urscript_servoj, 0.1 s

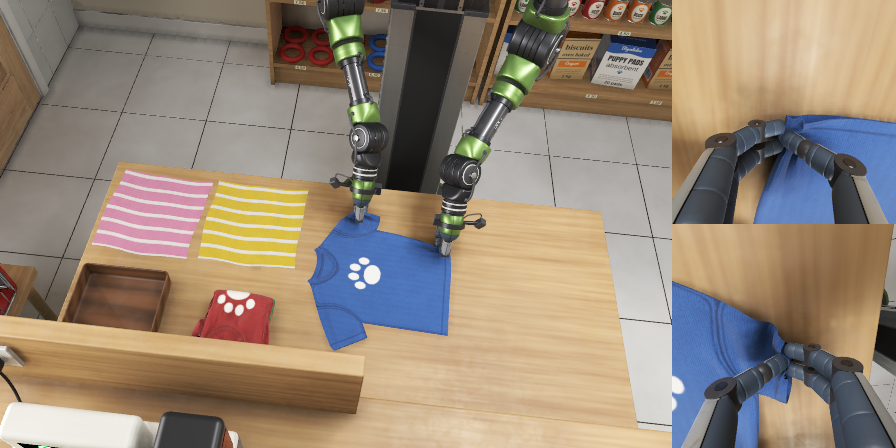R joints -22 -17 78 -33 -27 -132, 341 -143 15, 0 0 -100, -100 1 0, 0, tips 0 -5 140, 12 9 144, -12 8 144. L joints -28 -4 66 -37 -31 -125, 415 78 14, 0 0 -100, 100 -1 0, 0, tips 0 6 140, 12 -8 143, -12 -7 143. Torso joints 845. Base. Camera 1281 -150 1356, -56 -3 -83, -11 99 4
servoj([-0.3905, -0.3007, 1.3632, -0.5809, -0.4736, -2.3008]) # right
rq_move(255) # right
set_thumb([0.000, -0.005, 0.140]) # right
set_index([0.012, 0.009, 0.144]) # right
set_middle([-0.012, 0.008, 0.144]) # right
servoj([-0.4969, -0.0631, 1.1488, -0.6371, -0.5370, -2.1876]) # left
rq_move(255) # left
set_thumb([0.000, 0.006, 0.140]) # left
set_index([0.012, -0.008, 0.143]) # left
set_middle([-0.012, -0.007, 0.143]) # left
set_torso([0.845])
set_base([0.000, 0.000, 0.0000])

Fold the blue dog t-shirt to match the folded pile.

servoj([-0.3785, -0.2872, 1.3510, -0.5691, -0.4685, -2.3205]) # right
set_thumb([0.000, -0.001, 0.139]) # right
set_index([0.012, 0.004, 0.142]) # right
set_middle([-0.012, 0.004, 0.143]) # right
servoj([-0.4899, -0.0509, 1.1340, -0.6340, -0.5312, -2.1955]) # left
set_thumb([0.000, -0.002, 0.137]) # left
set_index([0.012, 0.000, 0.140]) # left
set_middle([-0.012, 0.001, 0.140]) # left
set_base([0.000, 0.000, 0.0001])
